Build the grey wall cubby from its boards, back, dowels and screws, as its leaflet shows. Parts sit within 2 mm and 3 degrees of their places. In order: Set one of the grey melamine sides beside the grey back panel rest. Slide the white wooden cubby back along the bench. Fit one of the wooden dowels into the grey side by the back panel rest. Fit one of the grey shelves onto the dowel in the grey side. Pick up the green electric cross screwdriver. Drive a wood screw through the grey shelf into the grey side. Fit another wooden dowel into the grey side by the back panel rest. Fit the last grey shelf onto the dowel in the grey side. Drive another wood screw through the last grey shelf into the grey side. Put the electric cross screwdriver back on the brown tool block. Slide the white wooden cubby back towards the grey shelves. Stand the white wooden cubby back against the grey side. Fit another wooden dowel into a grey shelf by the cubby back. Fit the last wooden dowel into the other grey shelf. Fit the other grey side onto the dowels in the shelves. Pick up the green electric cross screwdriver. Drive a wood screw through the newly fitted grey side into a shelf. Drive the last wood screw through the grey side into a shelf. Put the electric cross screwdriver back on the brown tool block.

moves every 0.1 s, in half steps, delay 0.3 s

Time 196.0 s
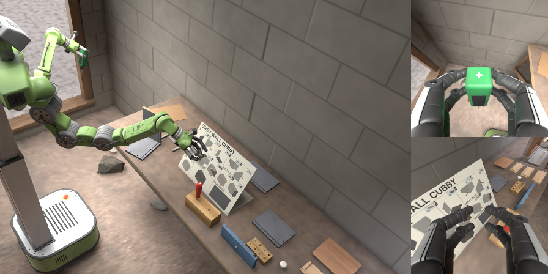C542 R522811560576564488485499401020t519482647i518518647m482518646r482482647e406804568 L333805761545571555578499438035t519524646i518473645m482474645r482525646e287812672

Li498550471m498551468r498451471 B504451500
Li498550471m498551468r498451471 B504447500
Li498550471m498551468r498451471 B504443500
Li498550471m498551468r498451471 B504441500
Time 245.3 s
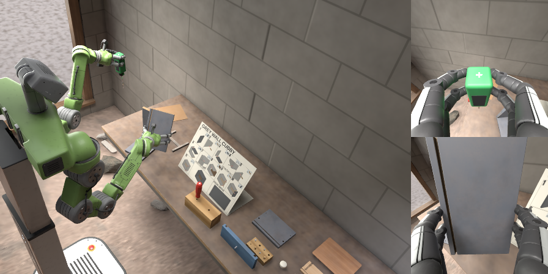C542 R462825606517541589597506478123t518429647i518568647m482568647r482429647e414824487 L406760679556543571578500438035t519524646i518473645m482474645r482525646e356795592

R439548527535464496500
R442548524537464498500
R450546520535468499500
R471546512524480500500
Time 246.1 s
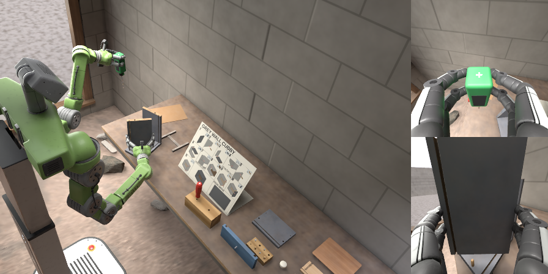C542 R439846617479501598598500521123t518429647i518568647m482568647r482429647e414837489 L406760679556543571578500438035t519524646i518473645m482474645r482525646e356795592

hold
hold
hold
hold
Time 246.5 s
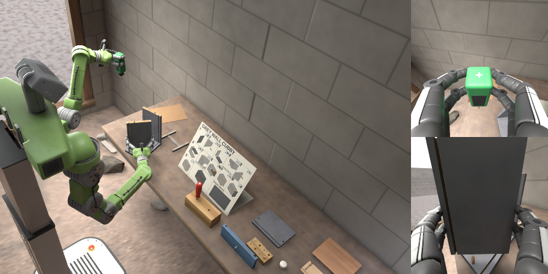C542 R438848618478500598598500522123t518429647i518568647m482568647r482429647e415837489 L406760679556543571578500438035t519524646i518473645m482474645r482525646e356795592

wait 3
R504510495503498500500
R508520494506498500500
R508520494
R505514494503500500500
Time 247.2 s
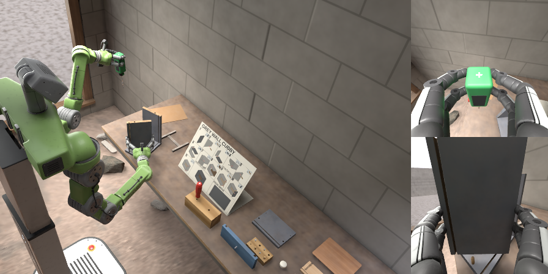C542 R439848618478500598598500522123t518429647i518568647m482568647r482429647e415837489 L406760679556543571578500438035t519524646i518473645m482474645r482525646e356795592

R501514496t500544503m500429493
R498512496
hold
hold
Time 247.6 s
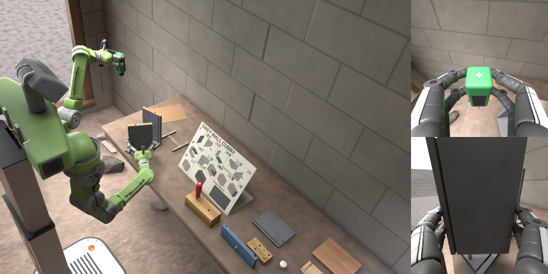C542 R440853617477498597597499523123t518429647i518568647m482568647r482429647e416838491 L406760679556543571578500438035t519524646i518473645m482474645r482525646e356795592

R500502497
hold
hold
R498506496
R498510496
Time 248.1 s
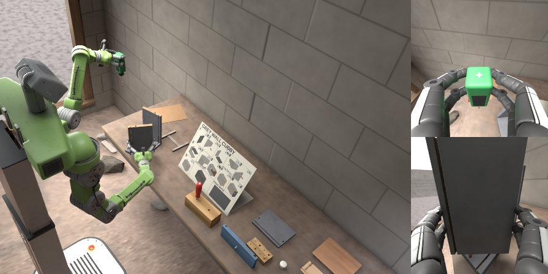C542 R440854617478497597597499522123t519429647i518568647m482568647r482429647e416838491 L406760679556543571578500438035t519524646i518473645m482474645r482525646e356795592

R498514496
R498516496
hold
hold
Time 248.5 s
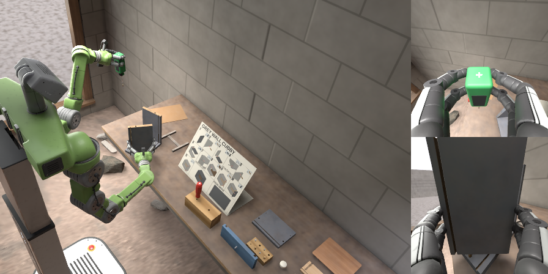C542 R440855617477497597597499523123t519429647i518568647m482568647r482429647e416838491 L406760679556543571578500438035t519524646i518473645m482474645r482525646e356795592

hold
R498506496500500500500t500522505i500463504m500463504r500535506
R500500497t500501500i500500501m500500501r500500501
R500498497501500498500t500499500i500501500m500501500r500499500
Rt500499500i500501500m500501500r500499500
Rt500499501i500501501m500501501r500499500
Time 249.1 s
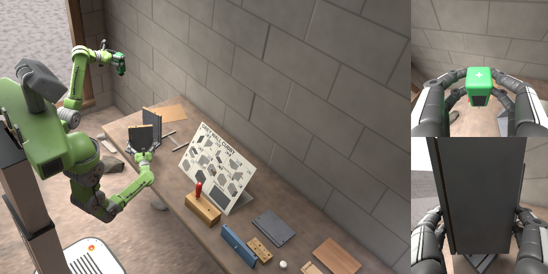C542 R440855617477497597597500523124t519428647i518569647m482569647r482429647e417838492 L406760679556543571578500438035t519524646i518473645m482474645r482525646e356795592

Rt500498500i500502501m500501501r500499500
Rt500493496i500509496m500509496r500493495
Rt500491494i500509495m500510495r500491494
R500498497t500494496i500508495r500493495
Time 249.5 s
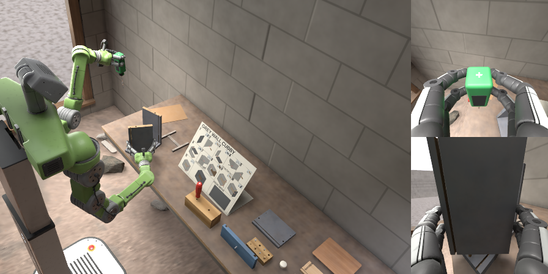C542 R440855617477497597597499523126t519425647i518572647m482572647r482425646e416838491 L406760679556543571578500438035t519524646i518473645m482474645r482525646e356795592

Rr500497498
hold
hold
R507496474500498500500t499508504i500497502m500495502r500501501
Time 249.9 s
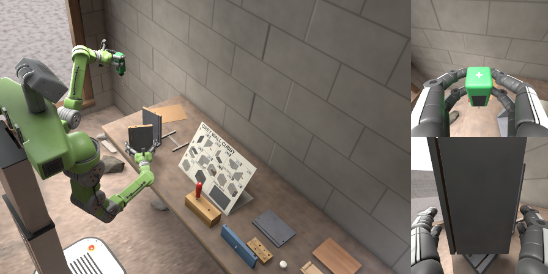C542 R440855617477497597597499523126t519417642i518581643m482581643r482417641e416838491 L406760679556543571578500438035t519524646i518473645m482474645r482525646e356795592

R517486454498496496500t499509505i500495503m500493504r500503503
R535448454487488481500t500507503i500495503
R552410465478478465500t500502501i500494503r500505503
R558388476473470449500i500495502m500494501r500508503
R553382488472466438500i500495502m500494501r500508503
